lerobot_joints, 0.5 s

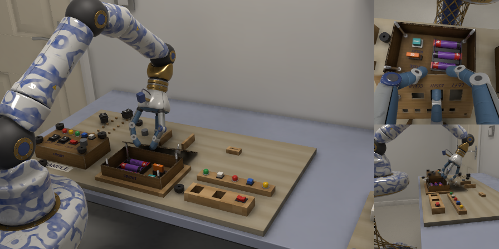R joints 7 47 2 83 -8 83 -68, 464 -68 85, -54 -5 -84, 32 91 -27, 40, tips 0 -27 147, 24 14 148, -26 15 149. Torso joints 533. Base. Camera -592 -832 766, 77 46 -44, 48 -87 -7
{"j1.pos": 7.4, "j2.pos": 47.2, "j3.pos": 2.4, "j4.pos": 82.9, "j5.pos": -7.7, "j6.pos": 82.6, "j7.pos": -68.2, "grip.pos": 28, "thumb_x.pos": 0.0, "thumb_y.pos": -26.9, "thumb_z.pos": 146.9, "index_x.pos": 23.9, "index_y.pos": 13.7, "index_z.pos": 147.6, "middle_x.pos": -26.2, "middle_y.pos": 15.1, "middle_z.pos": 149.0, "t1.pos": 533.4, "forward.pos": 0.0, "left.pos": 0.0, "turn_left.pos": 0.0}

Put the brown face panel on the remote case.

{"j1.pos": 7.4, "j2.pos": 45.9, "j3.pos": 2.5, "j4.pos": 83.3, "j5.pos": -7.7, "j6.pos": 83.5, "j7.pos": -68.4, "grip.pos": 18, "thumb_x.pos": 0.0, "thumb_y.pos": -22.1, "thumb_z.pos": 145.2, "index_x.pos": 16.6, "index_y.pos": 13.8, "index_z.pos": 146.1, "middle_x.pos": -14.2, "middle_y.pos": 8.0, "middle_z.pos": 144.9, "t1.pos": 533.4, "forward.pos": 0.0, "left.pos": 0.0, "turn_left.pos": 0.0}
